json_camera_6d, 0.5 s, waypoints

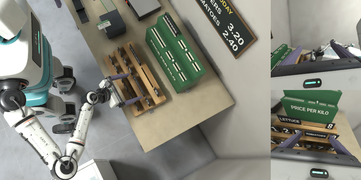R -13 -17 1260, 71 -22 67, 47 85 -23, 123. L -211 -328 912, 42 91 -4, -81 35 -47, 128. Base. Camera 1312, 2 -27 -96
{"right": {"position": [-0.013, -0.017, 1.260], "rotation": [0.517, -0.478, -0.710, 0.474, 0.850, -0.228], "gripper": 0.123}, "left": {"position": [-0.211, -0.328, 0.912], "rotation": [0.413, -0.230, -0.881, -0.808, 0.354, -0.471], "gripper": 0.128}, "base": [0.000, 0.000, 0.000]}

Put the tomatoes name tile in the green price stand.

{"right": {"position": [0.017, -0.024, 1.286], "rotation": [0.528, -0.478, -0.702, 0.468, 0.854, -0.229], "gripper": 0.123}, "left": {"position": [-0.211, -0.328, 0.912], "rotation": [0.413, -0.230, -0.881, -0.808, 0.354, -0.471], "gripper": 0.128}, "base": [0.000, 0.000, 0.000]}
